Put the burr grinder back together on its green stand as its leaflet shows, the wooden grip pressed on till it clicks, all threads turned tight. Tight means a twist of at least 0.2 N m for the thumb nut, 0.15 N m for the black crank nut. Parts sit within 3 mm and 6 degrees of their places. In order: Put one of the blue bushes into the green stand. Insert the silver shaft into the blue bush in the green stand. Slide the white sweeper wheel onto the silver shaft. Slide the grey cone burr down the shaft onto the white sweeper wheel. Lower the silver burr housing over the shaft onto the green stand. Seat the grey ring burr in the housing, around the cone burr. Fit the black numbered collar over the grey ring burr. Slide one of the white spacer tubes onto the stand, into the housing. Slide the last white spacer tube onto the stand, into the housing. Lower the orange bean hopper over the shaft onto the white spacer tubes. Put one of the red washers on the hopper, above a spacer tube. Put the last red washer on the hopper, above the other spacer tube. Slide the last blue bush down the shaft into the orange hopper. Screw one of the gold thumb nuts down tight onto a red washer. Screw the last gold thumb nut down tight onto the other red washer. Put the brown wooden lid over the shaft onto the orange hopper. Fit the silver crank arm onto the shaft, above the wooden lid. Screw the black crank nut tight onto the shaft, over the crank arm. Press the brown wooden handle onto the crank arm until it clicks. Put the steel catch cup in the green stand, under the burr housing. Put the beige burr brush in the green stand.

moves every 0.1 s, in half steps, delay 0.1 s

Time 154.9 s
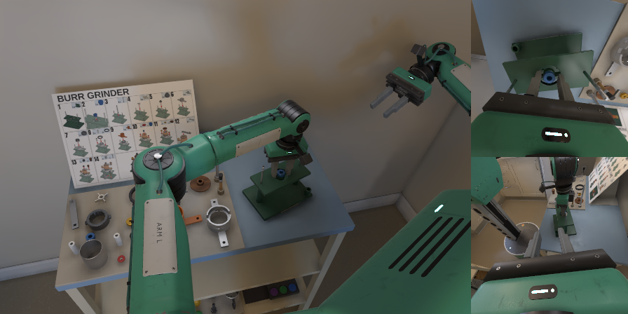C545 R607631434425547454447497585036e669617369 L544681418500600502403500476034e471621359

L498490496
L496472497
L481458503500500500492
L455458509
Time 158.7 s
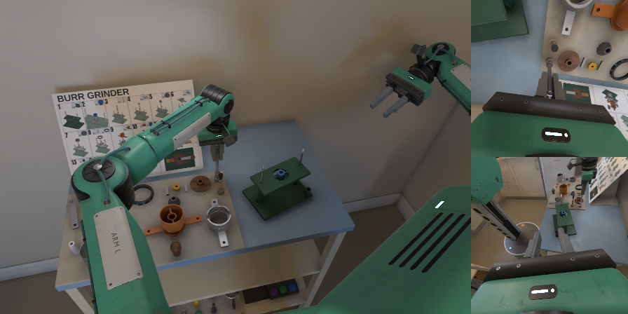C545 R607631434425547454447497585036e669616368 L495678430500600501403500475010e446620350

L554438482500490500500
L583440474500486500500e542468517
L598440468500482500500e553466520
L602442466500482500500e556470518
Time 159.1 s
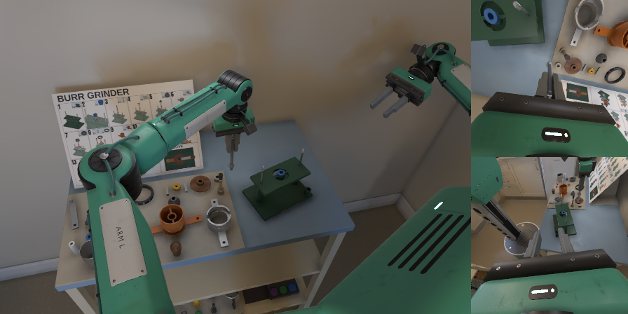C545 R607631434425547454447498585036e669617368 L509665427499600501406500467010e451614352

L600442467500482500500e564472519
L598446468500482500500e564474515
L599454470502482499500e568478515
L593470471501482497500e568482515
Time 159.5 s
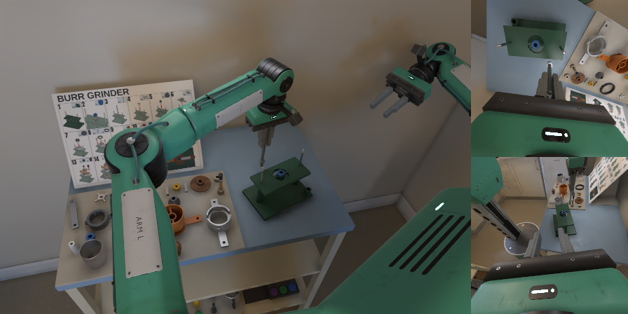C545 R607631434425547454447497585036e669617368 L532653421499600501411500454010e463607356

L565500478499488498500e547502510
L529526487e524520508
L504524496e509518504
hold
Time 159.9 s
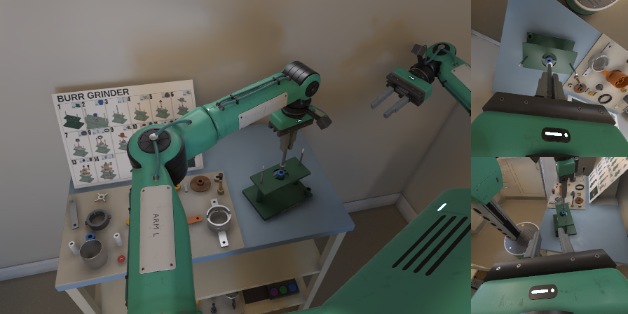C545 R607631434425547454447497585036e669617369 L544655417499600501415500448010e472606358

L498498496
hold
hold
hold
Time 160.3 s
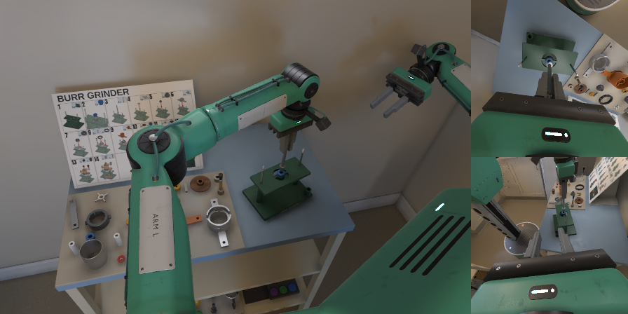C545 R607631434425547454447497585036e669617368 L544655417500600501415500448010e472606358

L497500499
L499504498502498499500
L501508497
L498508496
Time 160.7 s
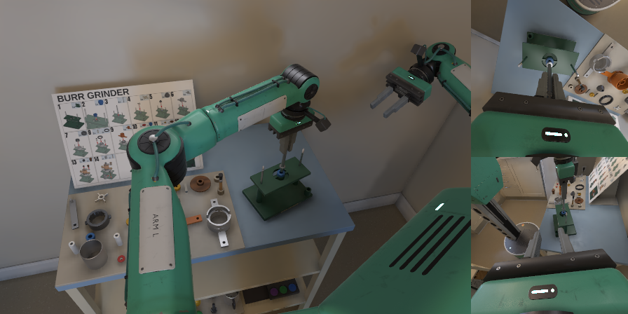C545 R607631434425547454447497585036e669617368 L544656418500600501415501447010e472607358

L498508496
L498508496
L499508498
L497506499
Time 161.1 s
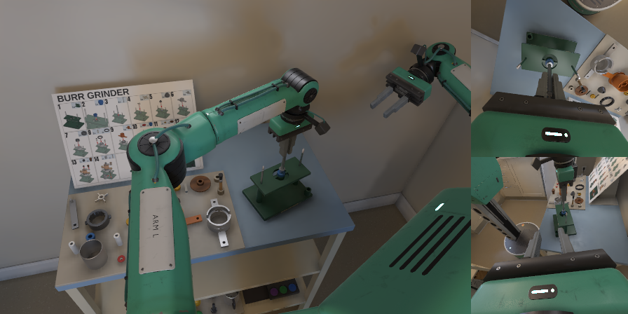C545 R607631434425547454447497585036e669617368 L544659417500600501415501447010e472608358

L498508496
L498508496
L498508496
L498508496
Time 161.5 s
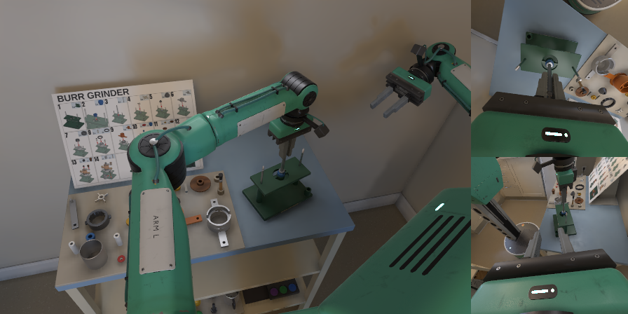C545 R607631434425547454447497585036e669617368 L544661418500600501415501447010e472610358

L498506496
hold
hold
L497502499500500500510
hold
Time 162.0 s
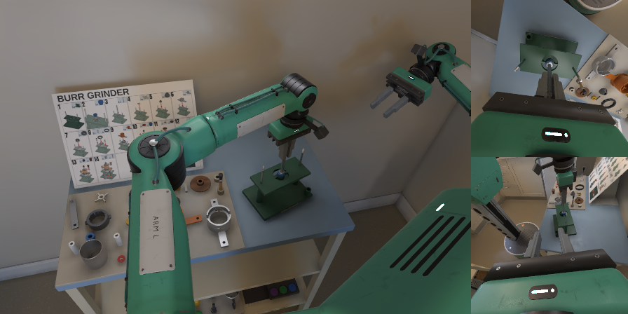C545 R607631434425547454447497585036e669617368 L544662417500600502415501447010e472610358

hold
hold
L500494496
L500476496
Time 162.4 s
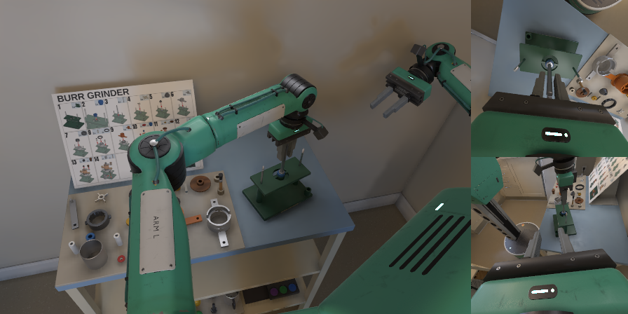C545 R607631434425547454447498585036e669617369 L544662418500600501415501447020e472611358

L498452496
L498426496e513462498
L494410496500504500500e514454497
L475406495497516499500e498456492
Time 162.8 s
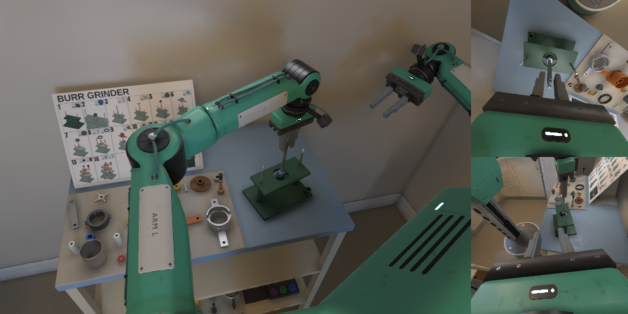C545 R607631434425547454447497585036e669617368 L544650417500600502415501447020e472606358

L449422492495530498540
L417472491492548497500
L394524489490562498500
L383550490488568499500e425536484
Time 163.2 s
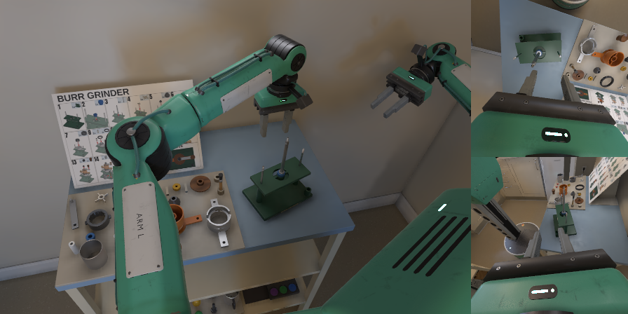C545 R607631434425547454447497585036e669617369 L531639416501600497404500473059e465600355

L380552489487570500500e430534482
L384548487487570502500e435532477
L384548487488570504500e441528476
L382550488489570505500e445528476
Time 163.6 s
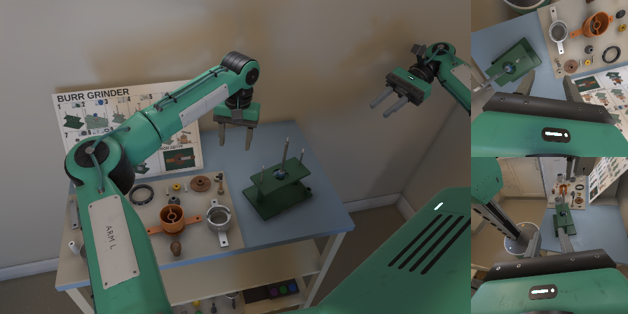C545 R607631434425547454447497585036e669617368 L505651413497599489403500526060e448607350

L378550490490570507500e445522472
L377550491491570509500e451520473
L379548492491570509500e451518469
L382548493492570511500e452514466
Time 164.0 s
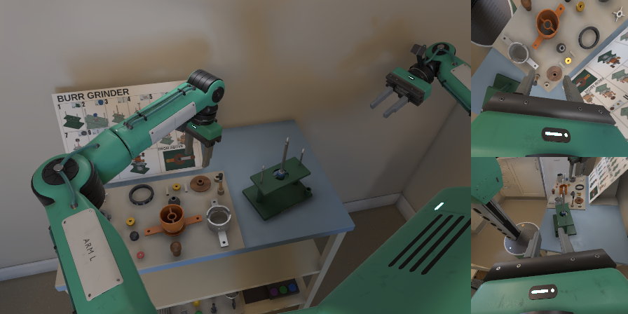C545 R607631434425547454447497585036e669617368 L479663411484598487430499572060e435612343

L381548495495568512500e453512465
L381548495496568511500e447516457
L378548494497570513500e447514453
Re493498504 L379548496499572512500e446512447
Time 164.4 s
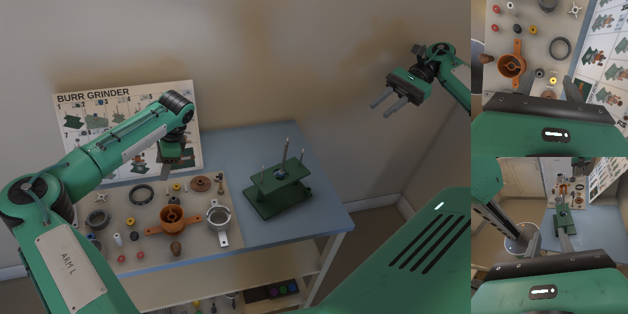C545 R607631434425547454447497585036e669617368 L453673410471596494475498597060e423615334

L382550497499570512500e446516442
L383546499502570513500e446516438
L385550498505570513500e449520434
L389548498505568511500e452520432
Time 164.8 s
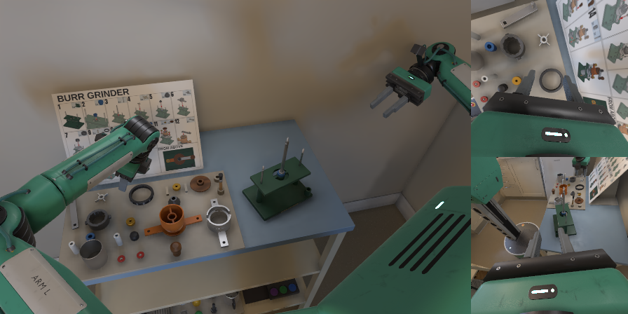C545 R607631434425547454447497585036e669616368 L427685409463592512529499596060e411617320

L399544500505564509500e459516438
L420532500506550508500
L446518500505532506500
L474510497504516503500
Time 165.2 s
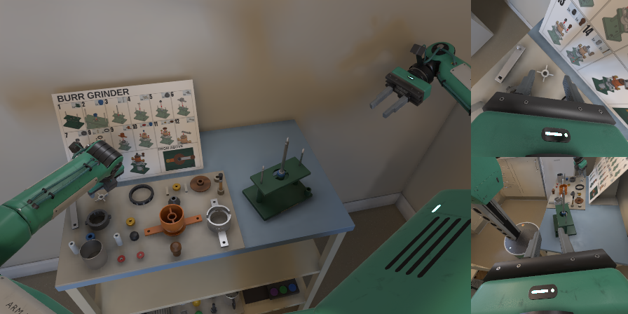C545 R607631434425547454447498585036e669616368 L407693409466589530565499576060e402621306

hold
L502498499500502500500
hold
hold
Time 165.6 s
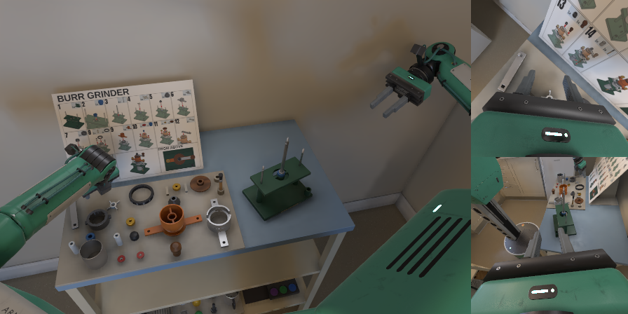C545 R607631434425547454447498585036e669616368 L405694409467589532569499572060e401621303

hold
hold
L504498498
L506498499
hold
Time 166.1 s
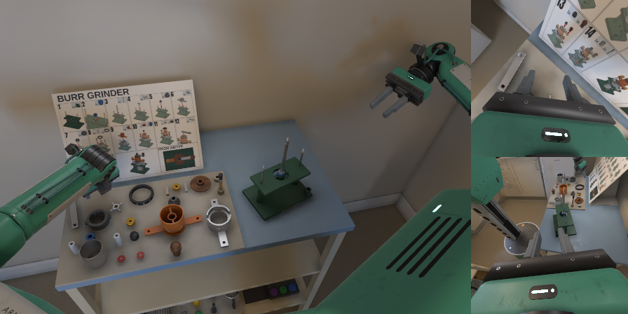C545 R607631434425547454447498585036e669616369 L405694409467589532569499572060e401621303

hold
hold
L502488495500488500500
L505480493500474500500
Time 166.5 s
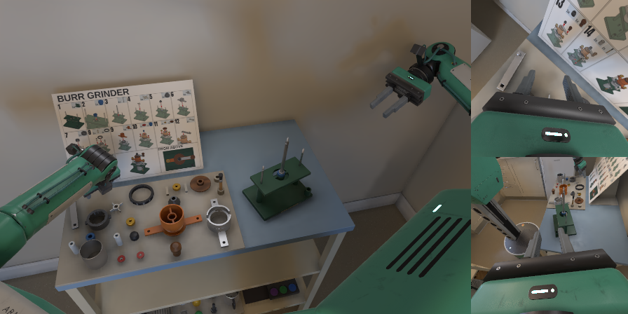C545 R607631434425547454447498585036e669616369 L405694409466589532568499573060e401621304

L511482490500456500500
L512492485500440500500
L518498482500430500500
L519502479500424500500e532504551
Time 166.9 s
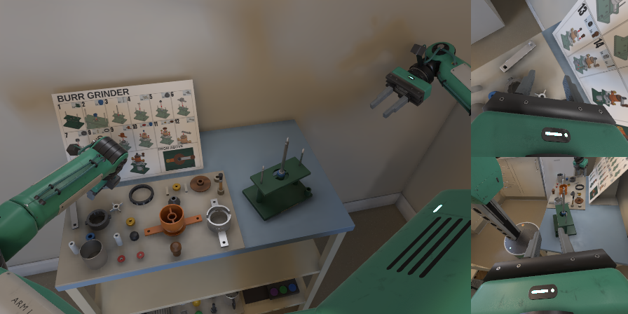C545 R607631434425547454447497585036e669616369 L408692407458589518537499593060e404621309

L520504478500420500500e537506555
L523504479500420500500e539512554
L524504481500422500500e536514545
L524504481500422500500e536516545
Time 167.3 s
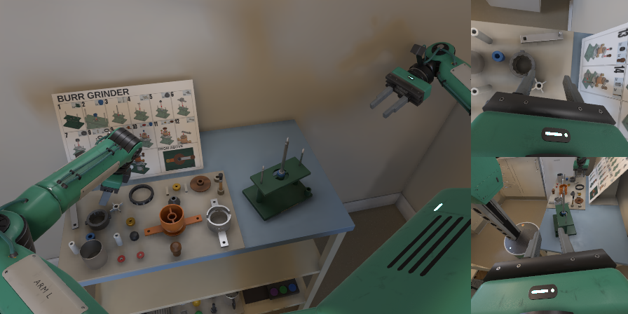C545 R607631434425547454447498585036e669616368 L412693403455589492478498598060e410622319

L524504481500428500500e531518536
L523504484500438500500e526518529
L516502487500454500500e520512521
L509500491500470500500
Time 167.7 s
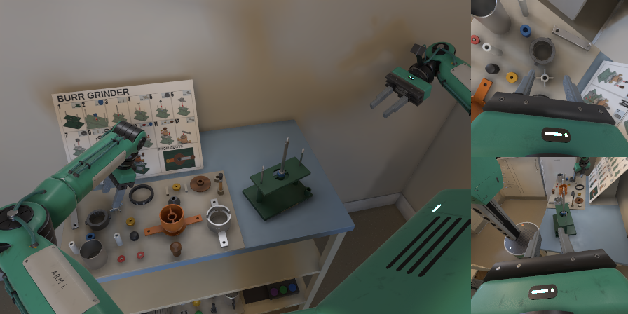C545 R607631434425547454447498585036e669616368 L418694400465589471433498574060e416625326

L504498496
L502500495500496500500
hold
L499498498
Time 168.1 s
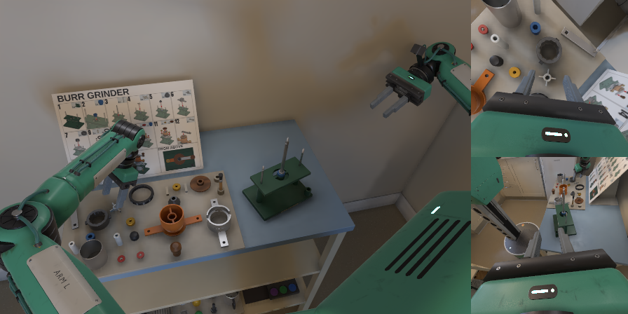C545 R607631434425547454447497585036e669617368 L418694399468589468426498567060e417626327

L499502498
L501520497502500499500
L502538495
L500540496499498498500
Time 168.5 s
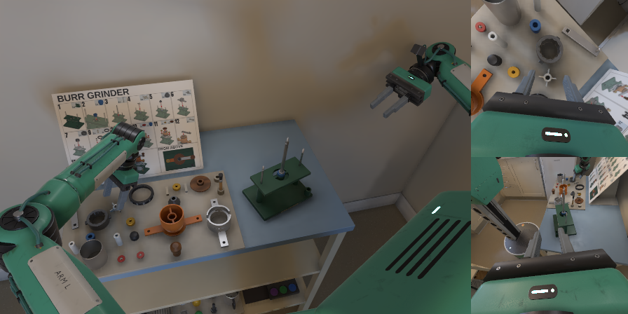C545 R607631434425547454447497585036e669617368 L419698399469589468426498567060e417627327

L499530498
L502516499
L501504497
hold
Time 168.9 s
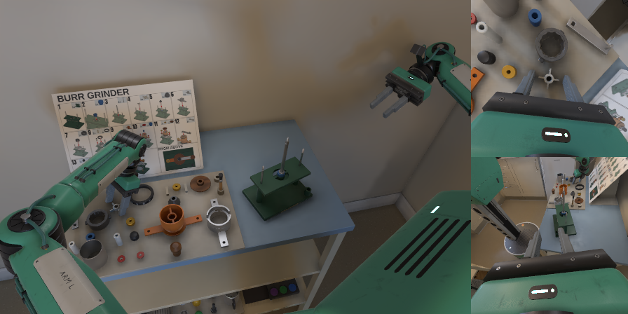C545 R607631434425547454447498585036e669617368 L419703399470589467426499567060e418631328

L499498498503500501460
L499498498503500501460
L499498498500500500460
L501498497500500500490
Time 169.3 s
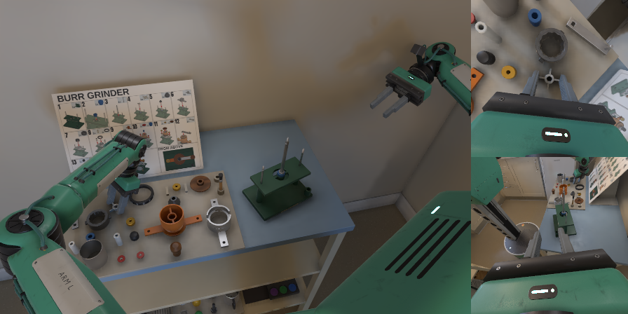C545 R607631434425547454447497585036e669617368 L418703399469590468426498567043e417631327

L501498497500500500490
L499498498500500500490
hold
hold
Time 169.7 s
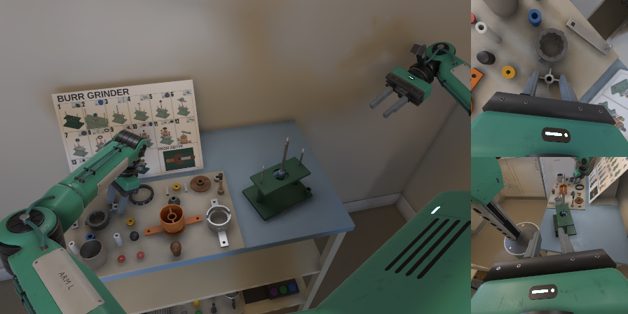C545 R607631434425547454447498585036e669617368 L419703399469590468426499567043e417631327

hold
L501498497
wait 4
L508482498500504500500
L521464501500510500500
L549452504500520500500
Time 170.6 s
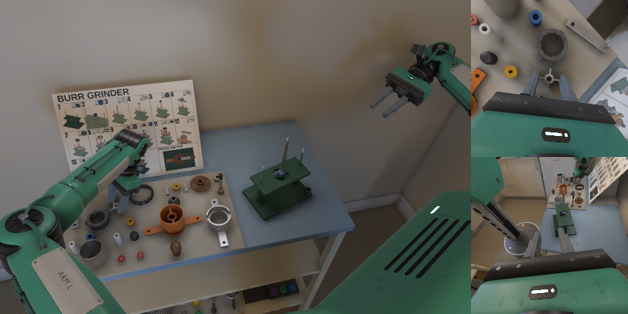C545 R607631434425547454447498585036e669617368 L420701399469590469427499568043e417630327

L578450508500532500500e517472520
L596448512500540500500
L603444513500544500500
L606444511500546500500
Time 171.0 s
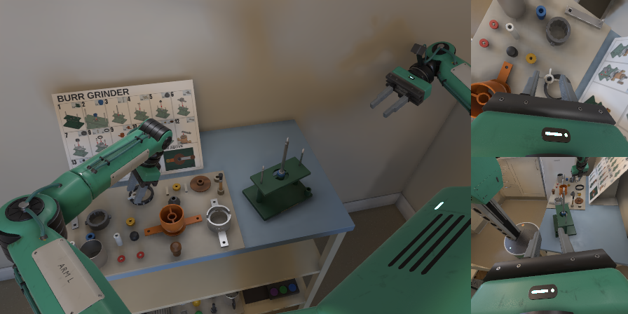C545 R607631434425547454447497585036e669616368 L437690402461590478447498585043e419624330

Re491502505 L607442513500546500500e538470535
L609444512498544501500e543470536
Re492508506 L606442511500544500500e548470536
L607442513499546498500e551446535
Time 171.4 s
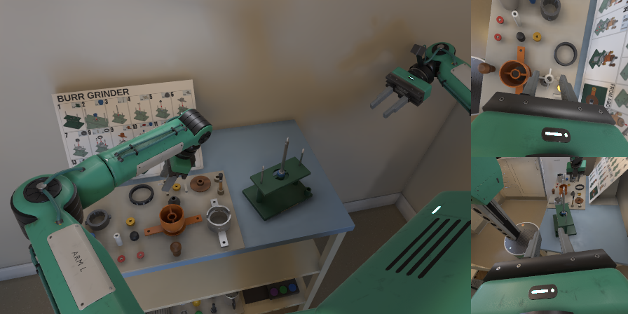C545 R607631434425547454447497585036e669616368 L461678405455589492479498598043e426618336

L606444514499546498500e558442535
L608442515500546500500e560458535
L609444512500544500500e561468532
L609444512500544500500e562470529
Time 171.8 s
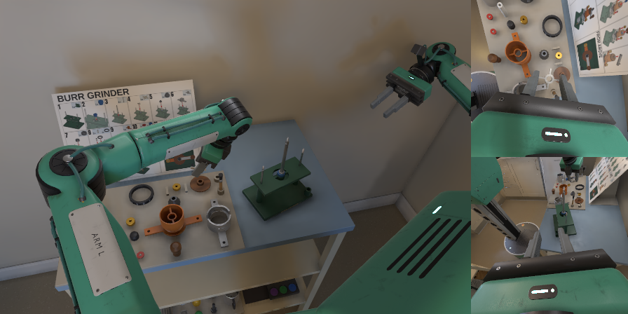C545 R607631434425547454447497585036e669617368 L485666409455589508514499599043e438607344

L609444512502546499500e563472527
L609442512502546499500e564472524
L609442512500546500500e567472522
L609444512500544500500e570470518
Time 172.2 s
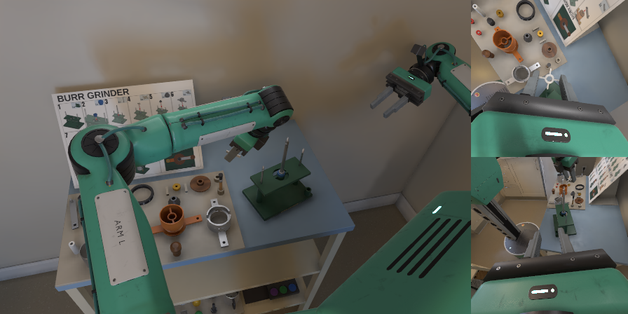C545 R607631434425547454447497585036e669617368 L510653413461589523547498588043e451600350

L609446512500544500500
L611444511502546499500
L606450509502544499500
L580472507502532499500
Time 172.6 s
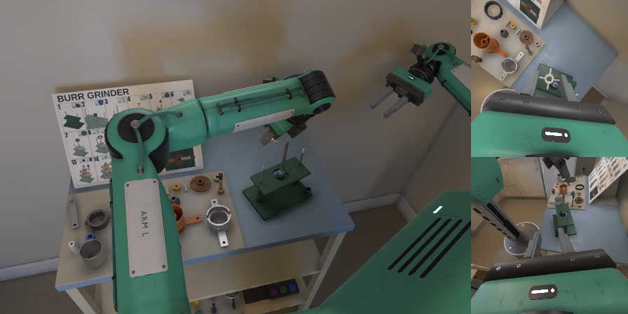C545 R607631434425547454447498585036e669617369 L535641416470589535574499567043e467594354

L549496504501522497500
L521504501
L504500498500502500500
hold
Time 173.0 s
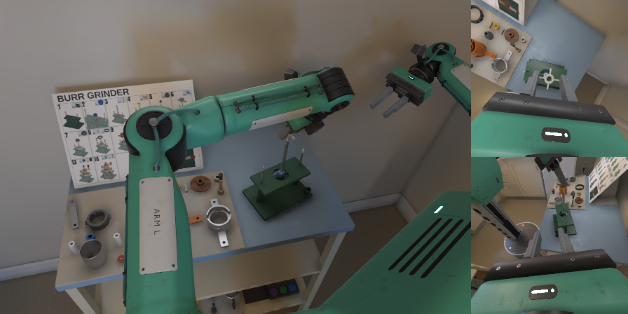C545 R607631434425547454447498585036e669617369 L544640418476589538583498556043e474594355

hold
hold
hold
L496500497
L495500498
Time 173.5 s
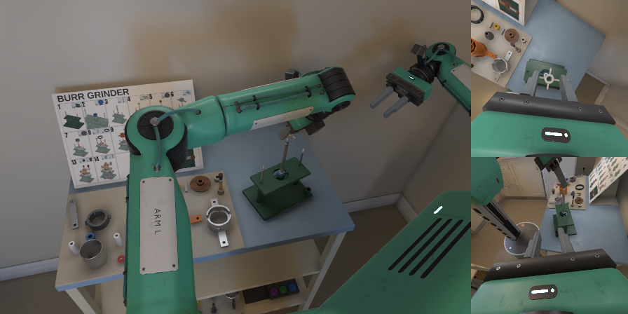C545 R607631434425547454447497585036e669617368 L544640418475589538583499556043e474593355

hold
hold
hold
L498500496
L498504496
